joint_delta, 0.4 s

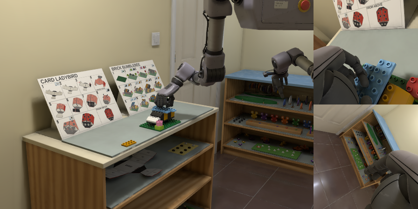R joints -19 6 125 158 68 -166, 377 -259 972, 3 -32 -95, 96 -24 11, 96, tips 15 -12 123, 26 105 124, 5 106 125, -16 106 122, -40 102 103. L joints 12 -5 68 -41 -91 108, 440 337 888, 0 1 -100, 22 -98 -1, 6, tips 16 -30 106, 22 -59 108, 5 -43 74, -11 -40 66, -27 -38 59. Torso joints 635. Base. Camera -1254 678 1361, 95 -17 -25, -17 -99 1

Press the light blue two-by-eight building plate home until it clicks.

R498505503502503502500t500500500 L495496466500527524494t501491499i500506498m500500497r500500498l500500499 T499 B500500500
